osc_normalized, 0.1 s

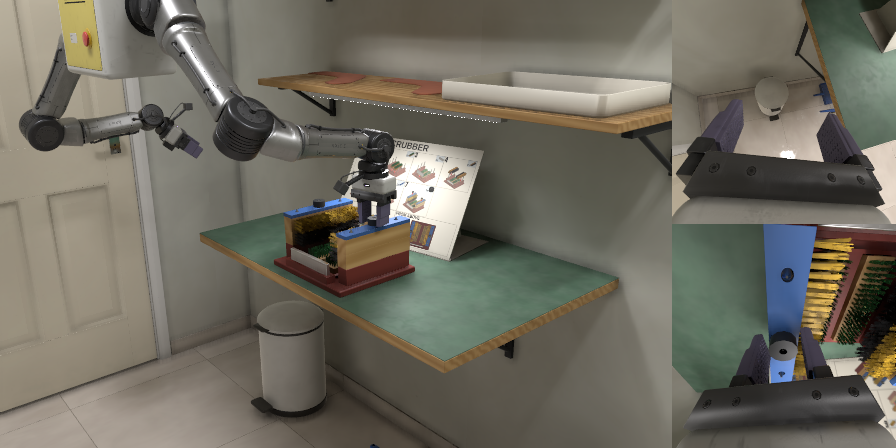R 359 -556 157, 0 0 -100, -23 97 0, 40. L 318 287 205, 72 -26 -65, -35 -94 0, 92. Base. Camera -617 -1698 638, 57 76 -31, 79 -61 -3

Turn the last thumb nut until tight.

[0.001, -0.002, -0.002, 0.004, -0.004, 0.314, 0.15, 0.000, 0.000, 0.000, 0.000, 0.000, 0.000, -0.95, 0.000, 0.000, 0.000]
